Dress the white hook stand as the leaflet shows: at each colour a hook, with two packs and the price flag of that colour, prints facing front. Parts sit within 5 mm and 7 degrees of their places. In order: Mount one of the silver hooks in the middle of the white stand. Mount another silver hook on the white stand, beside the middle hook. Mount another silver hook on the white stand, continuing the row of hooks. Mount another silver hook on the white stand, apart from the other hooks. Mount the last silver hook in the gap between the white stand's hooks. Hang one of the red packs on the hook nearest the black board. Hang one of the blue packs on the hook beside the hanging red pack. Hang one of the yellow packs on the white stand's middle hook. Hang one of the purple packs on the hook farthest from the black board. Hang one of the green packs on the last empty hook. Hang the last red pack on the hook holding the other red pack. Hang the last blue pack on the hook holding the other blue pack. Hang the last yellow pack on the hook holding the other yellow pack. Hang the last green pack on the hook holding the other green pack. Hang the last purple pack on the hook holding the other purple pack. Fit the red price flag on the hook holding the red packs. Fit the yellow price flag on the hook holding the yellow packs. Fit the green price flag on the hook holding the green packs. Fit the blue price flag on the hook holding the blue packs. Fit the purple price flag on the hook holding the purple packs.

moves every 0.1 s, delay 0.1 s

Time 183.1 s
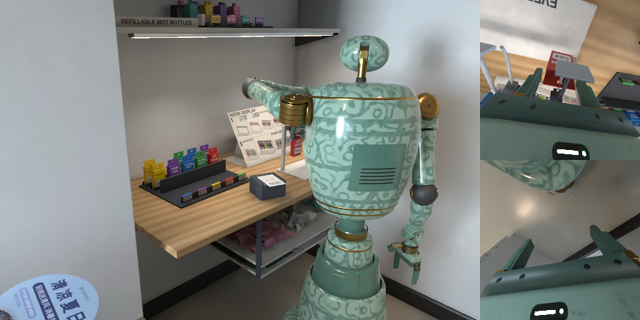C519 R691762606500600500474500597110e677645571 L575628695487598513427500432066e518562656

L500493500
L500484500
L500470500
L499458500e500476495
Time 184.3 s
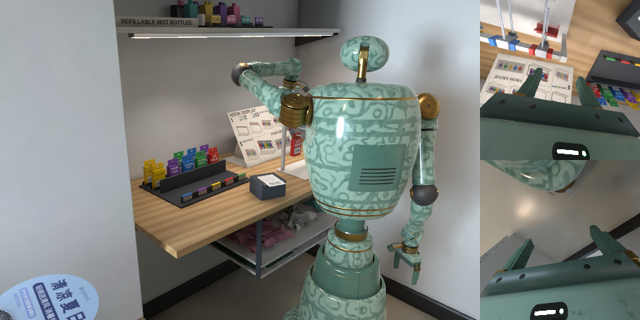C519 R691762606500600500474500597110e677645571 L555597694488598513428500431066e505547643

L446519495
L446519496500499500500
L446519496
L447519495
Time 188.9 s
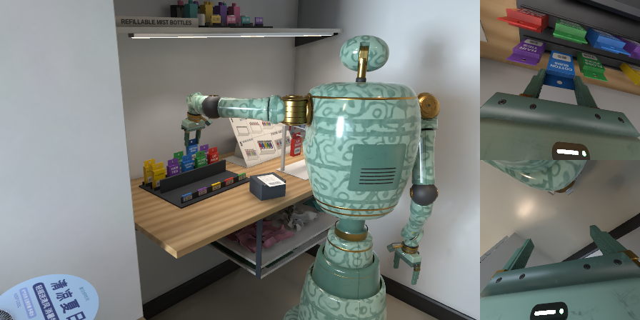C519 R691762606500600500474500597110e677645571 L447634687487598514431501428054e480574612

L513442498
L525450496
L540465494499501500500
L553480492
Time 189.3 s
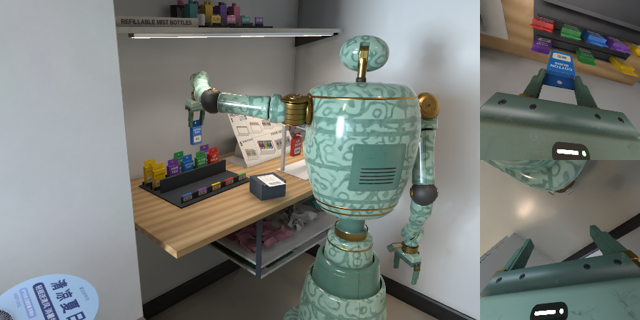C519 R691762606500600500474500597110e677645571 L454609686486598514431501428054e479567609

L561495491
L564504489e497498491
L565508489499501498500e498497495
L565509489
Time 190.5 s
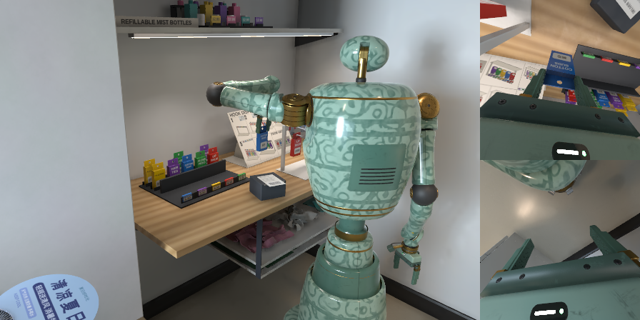C519 R691762606500600500474500597110e677645571 L535614672487598513429500429054e483562619

L565509489
L566508489
L566508492
L566508496500501499500
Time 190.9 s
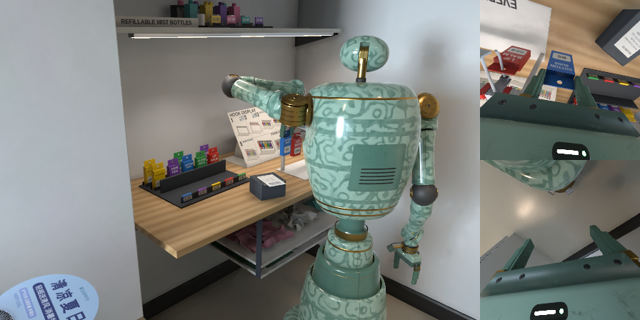C519 R691762606500600500474500597110e677645571 L558618668487598513429500430054e497557639

L564507505
L560506516
L553504530
L546503542500501499500e546512520
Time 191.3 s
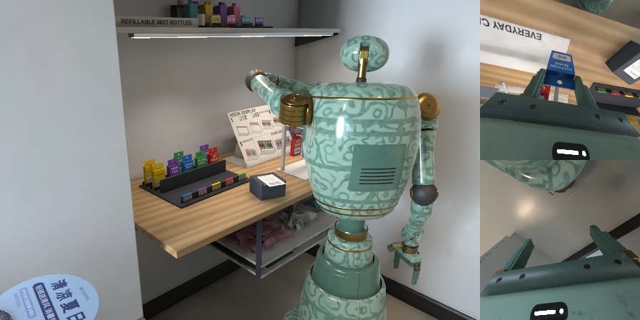C519 R691762606500600500474500597110e677645571 L588621672487598512428499430054e521554656

L537501545e539514515
L529501541e531512510
L519500530
L511500519
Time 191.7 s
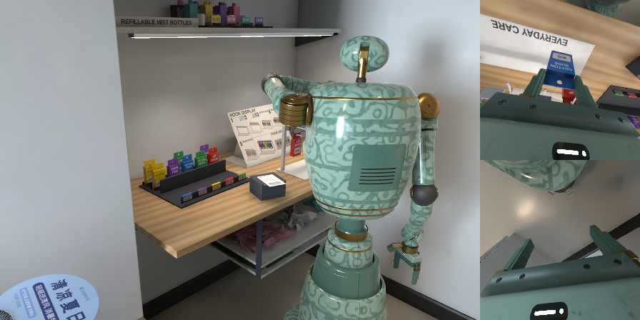C519 R691762606500600500474500597110e677645571 L602621690487598512428499431054e539558663

L505500510
L502501505
L501500502
hold
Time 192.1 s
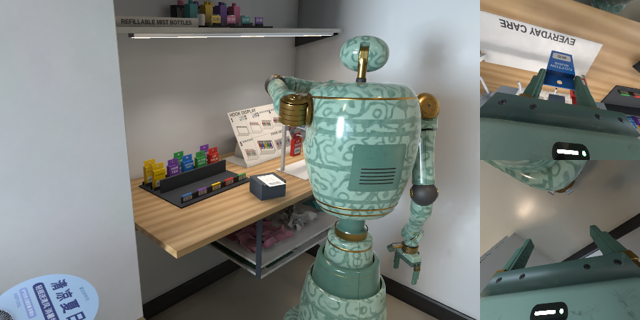C519 R691762606500600500474500597110e677645571 L604621694488598512428500431054e543560663

hold
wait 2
L498501501
L496503504
L492506507500501500500
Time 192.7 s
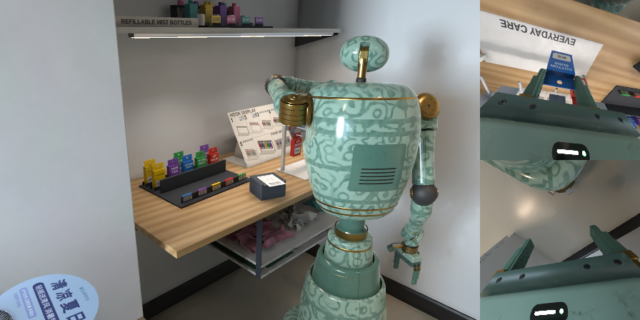C519 R691762606500600500474500597110e677645571 L604621694488598513428500431054e543560664

L489508510501501500500
L488508511
L488507510
L489506510
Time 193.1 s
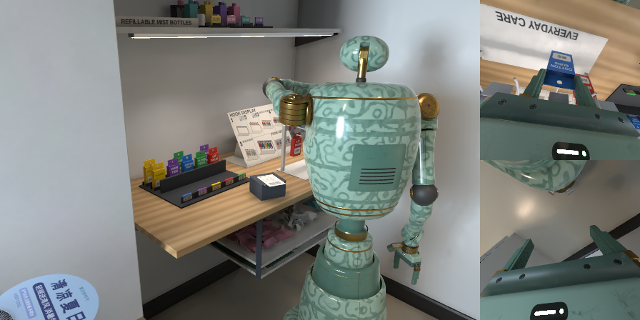C519 R691762606500600500474500597110e677645571 L600624698488598513427500432054e540563664

L490506510
L490504511
L489502512
L487500513
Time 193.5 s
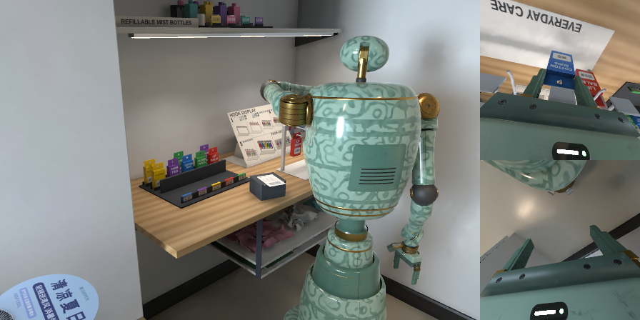C519 R691762606500600500474500597110e677645571 L596627703488598513427500432054e538566663

L487499513
L490500510
L493500506
L497500503
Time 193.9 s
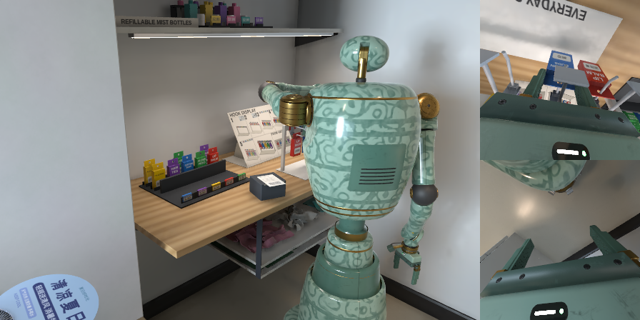C519 R691762606500600500474500597110e677645571 L591627708488598513427500432054e536567663

hold
L499500500
L499499500
hold
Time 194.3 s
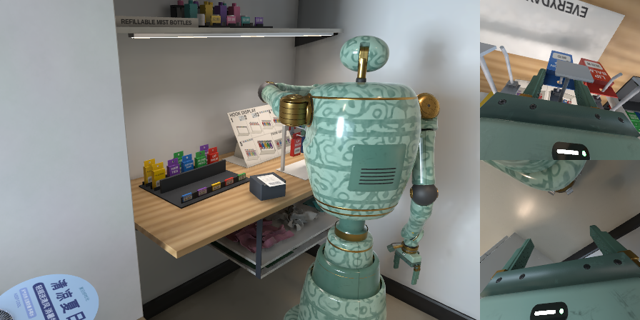C519 R691762606500600500474500597110e677645571 L590627709488598513427500432054e536567663

hold
L500500500500500500512
hold
hold
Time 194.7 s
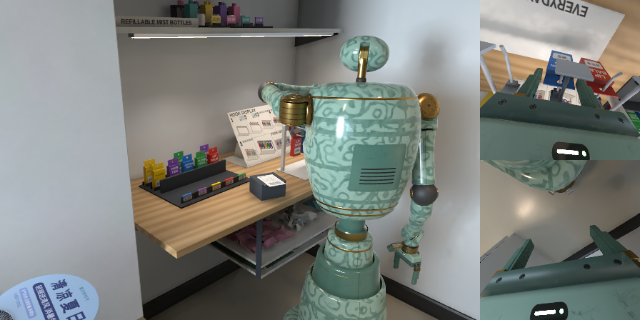C519 R691762606500600500474500597110e677645571 L590627709488598513427500432066e535567663

hold
L500496499
L500490499
L500478500
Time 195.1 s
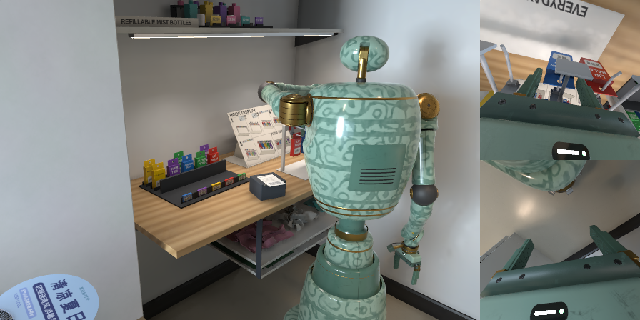C519 R691762606500600500474500597110e677645571 L590626709488598513427500432066e535567663

L501465500
L499452499
L495444497499499499500e498469494
L485446493e488471491
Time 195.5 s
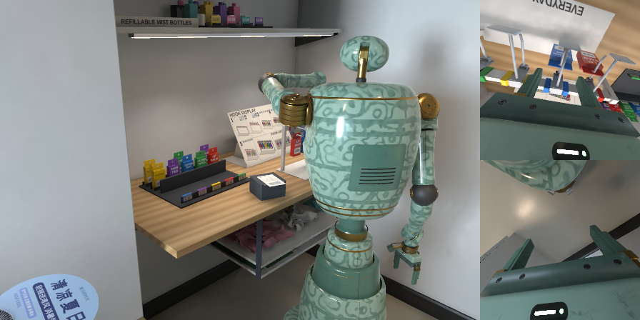C519 R691762606500600500474500597110e677645571 L589613709488598514427500432066e536558662

L473458488498500499500
L461475482498500499500
L450492477
L443505474498499499500
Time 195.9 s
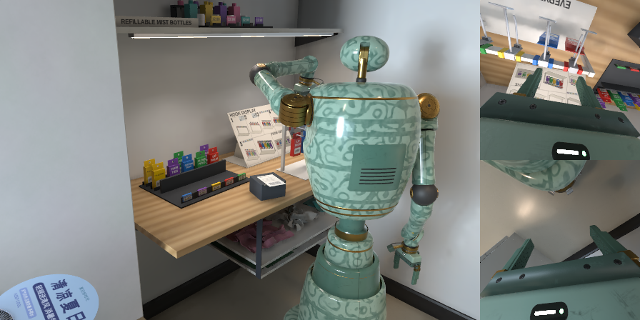C519 R691762606500600500474500597110e677645571 L576595703490599512428501431066e526548656

L441512473
L441515473498499499500e449517466
L441516472e453521463
L441517472498499499500
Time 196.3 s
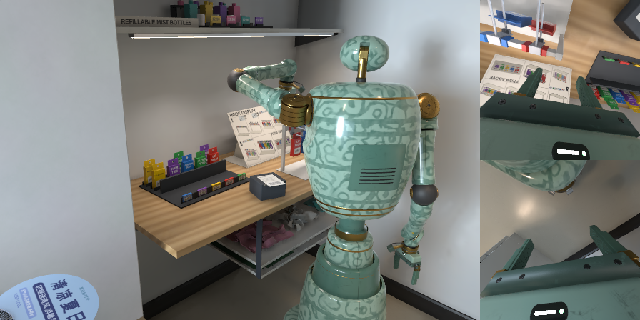C519 R691762606500600500474500597110e677645571 L551599692492599511428501430066e503552643

L441517473497499499500
L441516473
L441516472498500500500
L441516472498500500500
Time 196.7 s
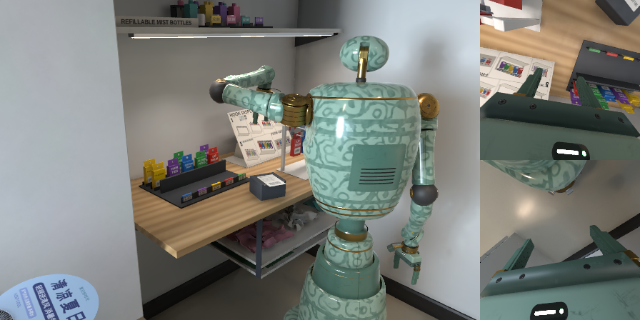C519 R691762606500600500474500597110e677645571 L526606681493599509429501430066e486560624

L441516472498499499500
L442516473498499499500
L442516473
L441515473498499500500
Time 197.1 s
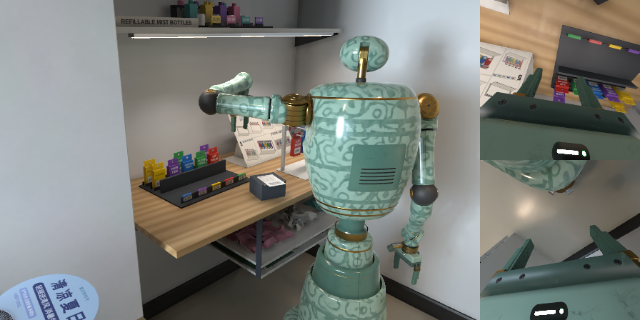C519 R691762606500600500474500597110e677645571 L501613670495600506429501429066e477567603

L441515473498499499500
L441515473
L442515473499499500500
L442515473498499500500
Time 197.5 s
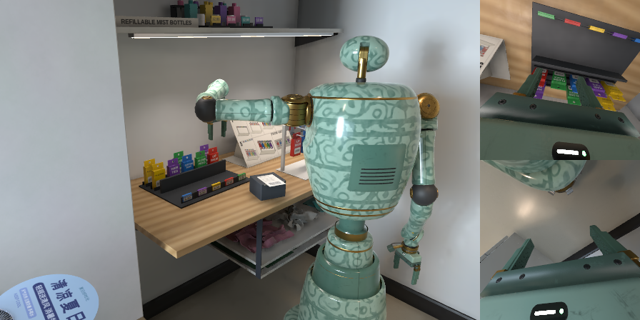C519 R691762606500600500474500597110e677645571 L476619659496600505430501429066e475571586

L442515473
L442515473499500499500
L442515473499499499500
L441515473499499500500
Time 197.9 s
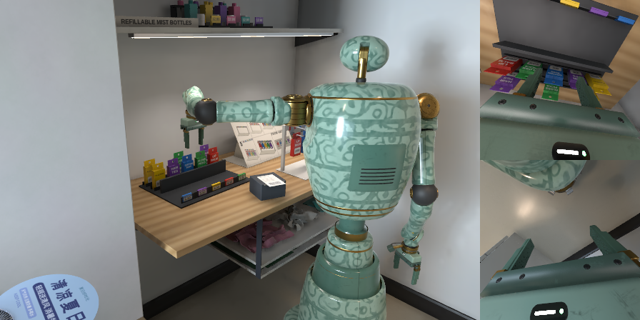C519 R691762606500600500474500597110e677645571 L451626648499600503430501428066e476571578

L441515474499499500500
L445514475
L451513478499500500500
L461509483
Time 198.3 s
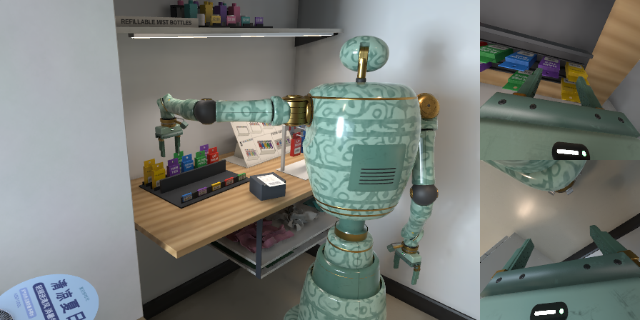C519 R691762606500600500474500597110e677645571 L430631638500600502431501428066e475572582

L474506489499500501500
L486503494
L494501498
L498501500
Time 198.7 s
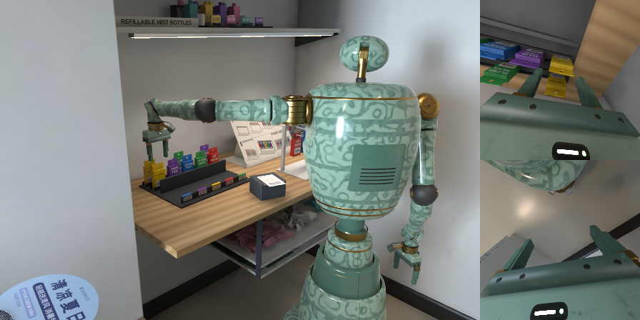C519 R691762606500600500474500597110e677645571 L417635633501600501431501428066e475573590

L499500500
hold
hold
L500500500
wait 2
L500504500
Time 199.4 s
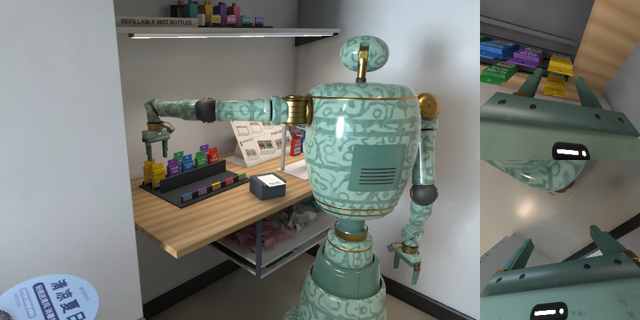C519 R691762606500600500474500597110e677645571 L417635633500600500431500428066e475573591

L500510500500500501500
L500519499
L500525499
L499523500501500500500
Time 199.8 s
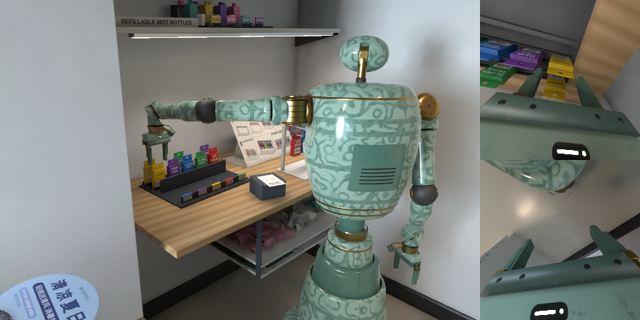C519 R691762606500600500474500597110e677645571 L417639633499600500431500428066e475574591

L499517500
L500509499
hold
hold
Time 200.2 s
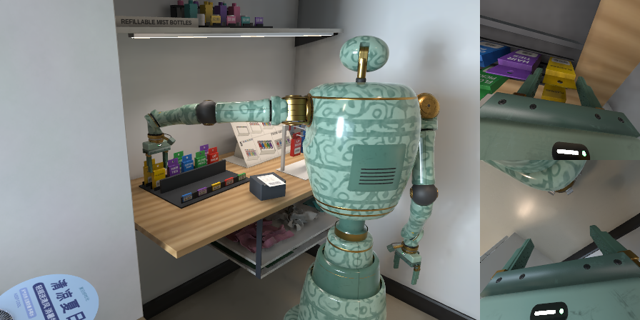C519 R691762606500600500474500597110e677645571 L416647633499600501431500428066e476576593

L500500500500500500481
hold
hold
hold
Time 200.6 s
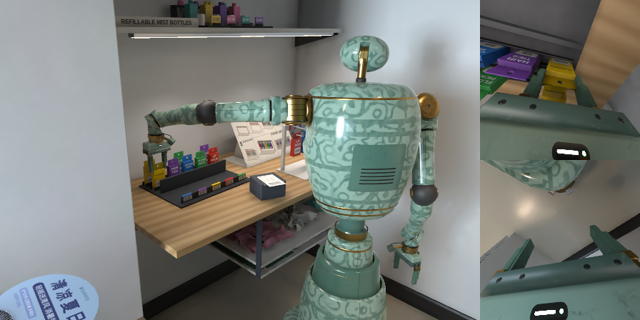C519 R691762606500600500474500597110e677645571 L416647633499600501431500428055e476576594

hold
L500500500500500500490
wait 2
L501493500
L501484500
L500470500
L500456500
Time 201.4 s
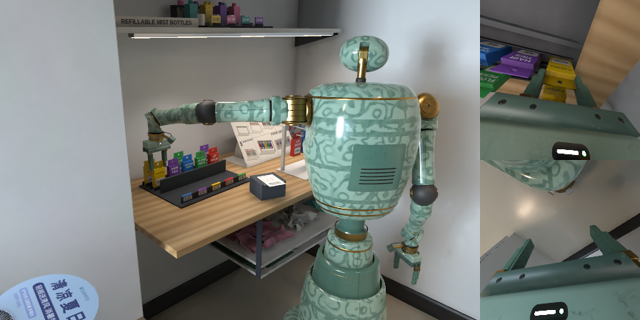C519 R691762606500600500474500597110e677645571 L416644633499600501431500428054e476575592

L501444500
L501437500
L504434501499501500500
L510436502
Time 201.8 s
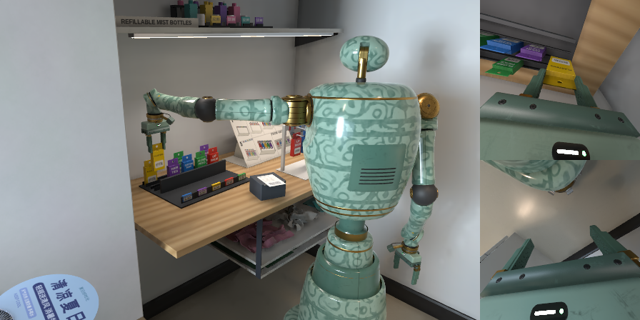C519 R691762606500600500474500597110e677645571 L416622633499600502431501428054e475571589

L522447505
L534460507
L549478510
L560494512
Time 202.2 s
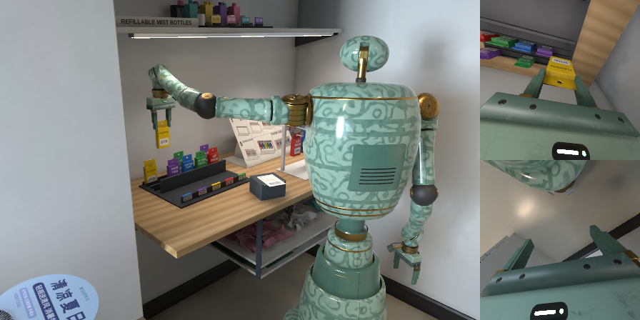C519 R691762606500600500474500597110e677645571 L425599634498600501430499428054e475568586

L566505512e501507476
L567510513500501497500e501506482
L567512513e501504488
L567512513e501501494
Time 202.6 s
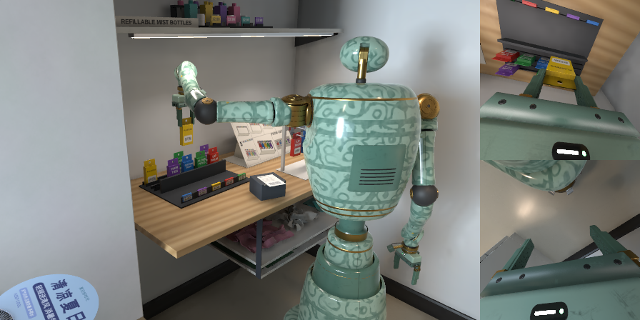C519 R691762606500600500474500597110e677645570 L451599639497600501430499428054e476571576

L568512512e500500501
L568512513e499499507
L567512513499501498500e498498514
L567512512
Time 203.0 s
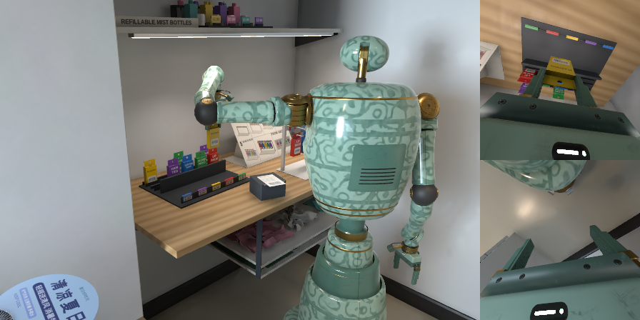C519 R691762606500600500474500597110e677645571 L480604645498600501430499429054e476571575

L567511512
L567511513
L568512513
L568512512500501499500
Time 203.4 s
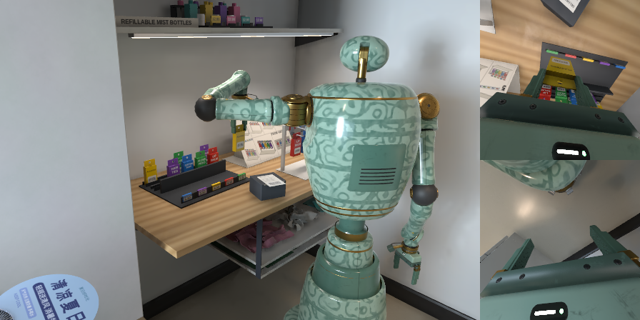C519 R691762606500600500474500597110e677645571 L507609650498600500429499429054e475569587

L567511512e509495557
L567511512e515493561
L568511512
L568512512500501498500
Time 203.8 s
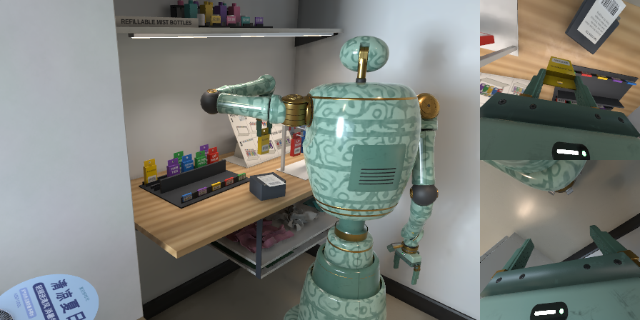C519 R691762606500600500474500597110e677645570 L535614655498600500429499430054e479567611

L567512513
L567511513
L566510517
L564509522e554505549
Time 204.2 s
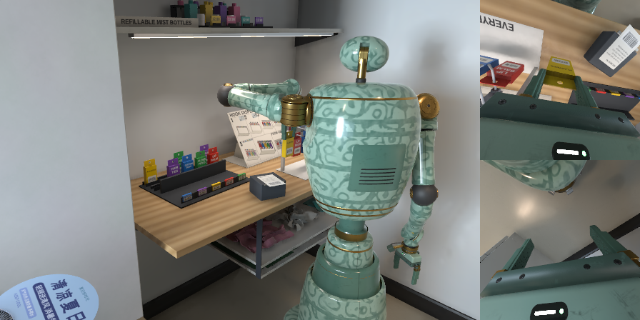C519 R691762606500600500474500597110e677645570 L560618660499600500428499430054e495566639

L560508528500501499500e555507541
L556506534e556508534
L552504540
L550502546
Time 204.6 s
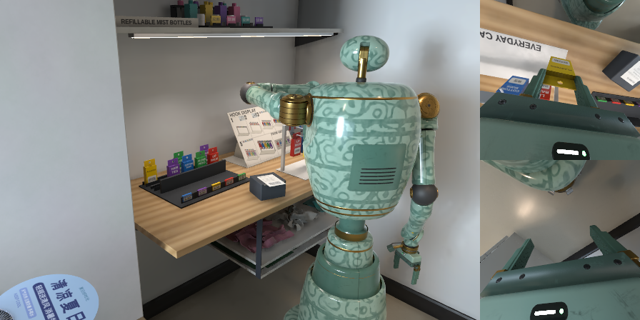C519 R691762606500600500474500597110e677645571 L589622673499600500428499431054e519567657

L547501549
L544501550
L538501548
L532501543501501499500
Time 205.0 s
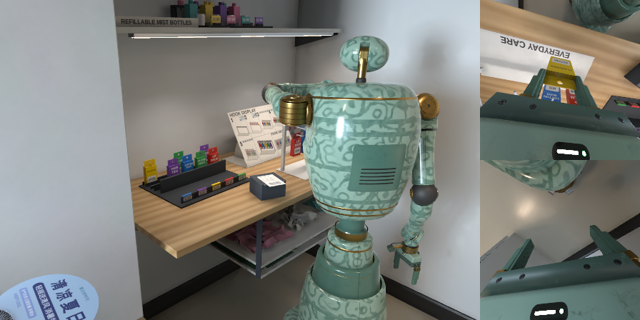C519 R691762606500600500474500597110e677645571 L607622690499600499428499431054e543569664

L521501531
L512501519
L506500510
L503500504
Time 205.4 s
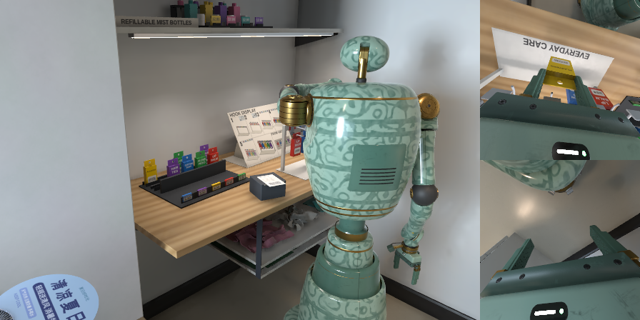C519 R691762606500600500474500597110e677645571 L618622706500600499427499431054e560571665

hold
L501500500
hold
hold
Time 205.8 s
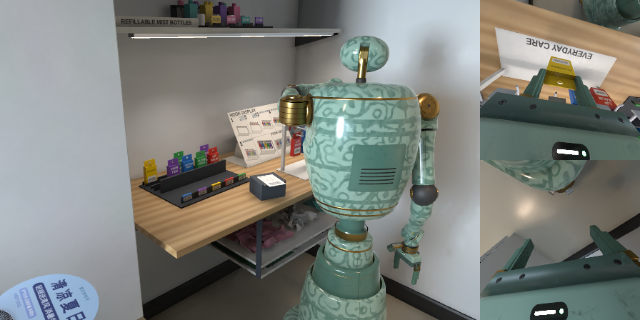C519 R691762606500600500474500597110e677645571 L619622708500600500427500431054e561571665

hold
L498501501
L495503504501500500500
L492506508
L489508510501500501500
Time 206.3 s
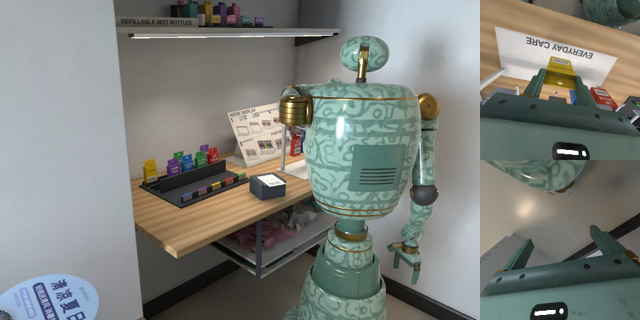C519 R691762606500600500474500597110e677645571 L619623709500600500427500431054e561571665

L488508511
L489507511
L489506511
L489505510
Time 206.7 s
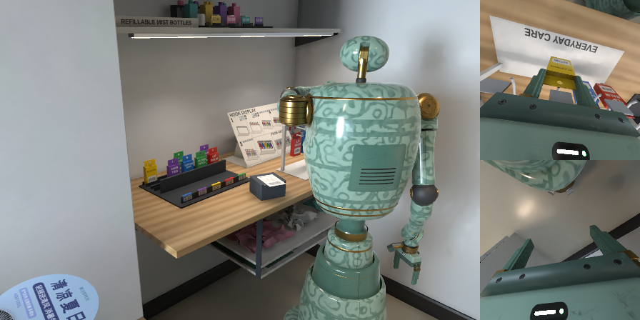C519 R691762606500600500474500597110e677645571 L614626714499600501427500431054e561573665

L489503511
L489502512
L488501512
L487500512
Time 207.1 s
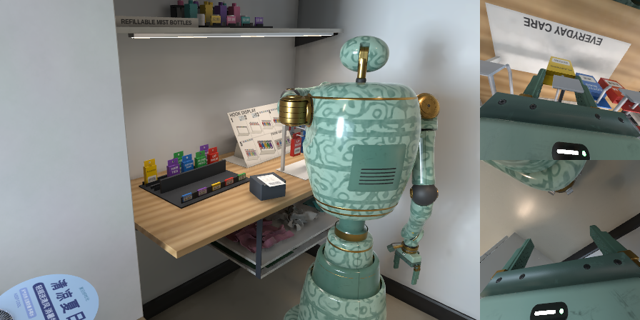C519 R691762606500600500474500597110e677645571 L609628719499600501427500431054e561575665

L490500510
L494500507
L497500504
L498499501501499500500
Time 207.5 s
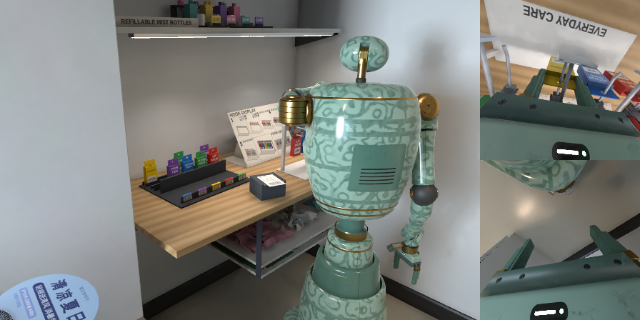C519 R691762606500600500474500597110e677645571 L605629723499600501427500431054e562575665

L499499500
L499499500500500500500
hold
hold
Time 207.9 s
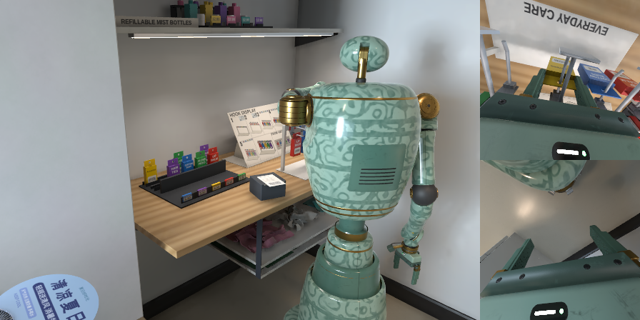C519 R691762606500600500474500597110e677645571 L604628724499600501428501431054e562575665

L500500499500500500512
hold
hold
hold
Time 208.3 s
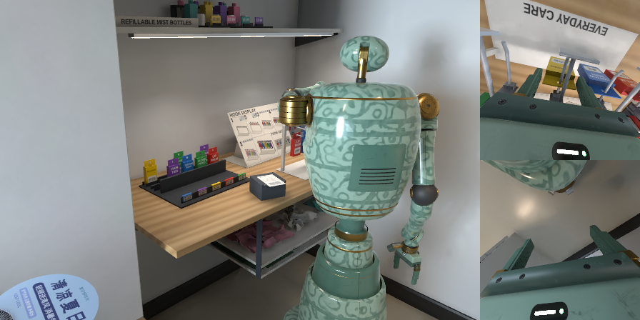C519 R691762606500600500474500597110e677645571 L605628723499600501428500431066e562575665

L500498500
L500493500
L500485500
L500471500
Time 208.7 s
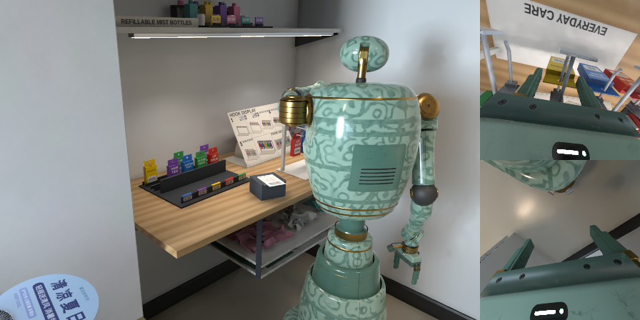C519 R691762606500600500474500597110e677645571 L605627724499600501428500431066e562574665

L499458500
L496448499501500501500
L490443498
L477452496501499501500
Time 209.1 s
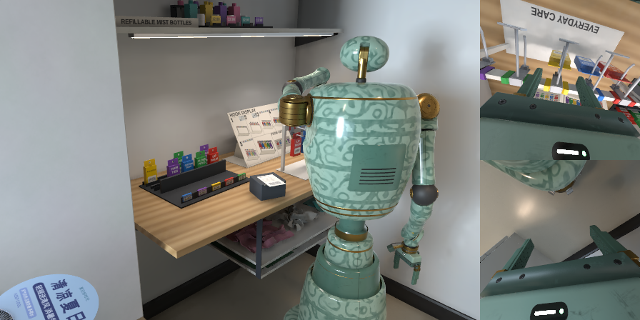C519 R691762606500600500474500597110e677645571 L603608723499600502428501431066e562565664

L464467494501499501500
L450487492
L440502491500500501500
L436512489500499502500
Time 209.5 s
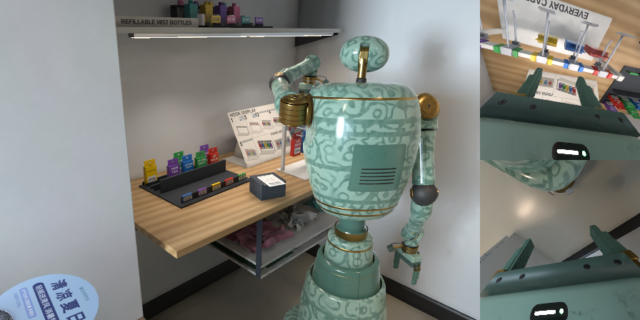C519 R691762606500600500474500597110e677645571 L587597721497600504428501430066e547558664

L436516489500499502500
L436519488e446518482
L436519489501500501500e450519479
L436519489501500502500e455518477
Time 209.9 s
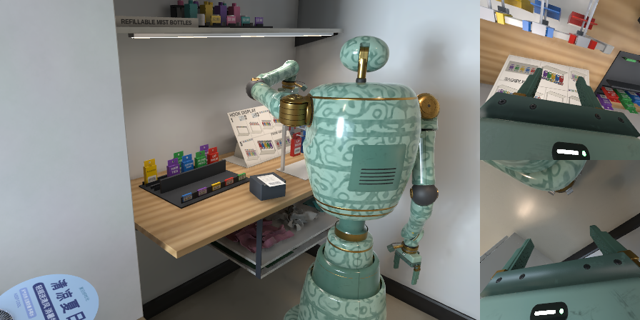C519 R691762606500600500474500597110e677645570 L559603717496600506429501430066e522563658

L437518489500499502500
L437518489500499502500
L437517489
L437518489501500501500
